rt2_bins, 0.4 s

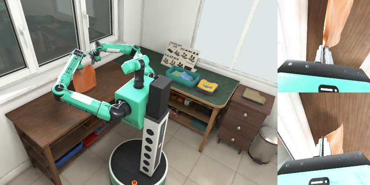R 653 -162 1067, 42 -4 -91, -90 9 -42, 2. L 671 46 1066, 42 -4 -91, -91 8 -42, 5. Base. Camera -541 1024 1963, 40 -70 -60, -85 -53 5

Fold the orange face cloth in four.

0 164 124 114 126 110 128 255 165 124 114 126 108 128 239 128 128 128
